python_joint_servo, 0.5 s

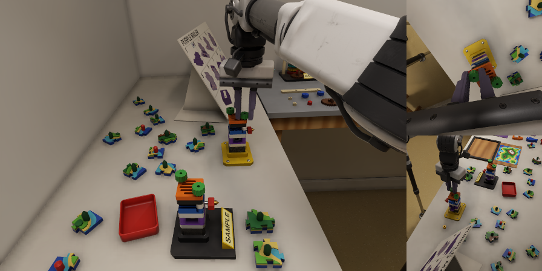R joints -17 114 81 101 65 93 -159, 616 -297 127, 0 0 -100, 95 -31 1, 18. Torso joints 545. Base. Camera 740 219 386, -4 -86 -51, -100 8 -5
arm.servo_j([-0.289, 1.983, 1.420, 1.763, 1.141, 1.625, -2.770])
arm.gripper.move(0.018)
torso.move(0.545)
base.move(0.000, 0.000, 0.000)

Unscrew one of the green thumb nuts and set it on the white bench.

arm.servo_j([-0.278, 1.918, 1.365, 1.765, 1.192, 1.684, -2.210])
arm.gripper.move(0.033)
